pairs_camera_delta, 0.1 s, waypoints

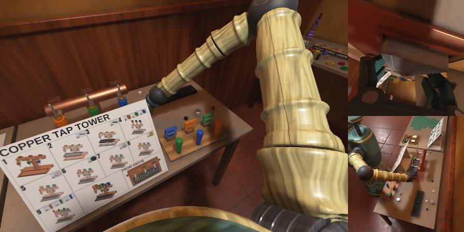R -235 64 747, -71 70 10, 50 60 -62, 89. Base. Camera 1322, 0 -72 -69

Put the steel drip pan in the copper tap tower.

position x=-1 y=+0 z=-1 rotation rx=+0.0 ry=+0.0 rz=+0.0 grip=+16 | base forward=+0 left=+0 turn_left=+0.0
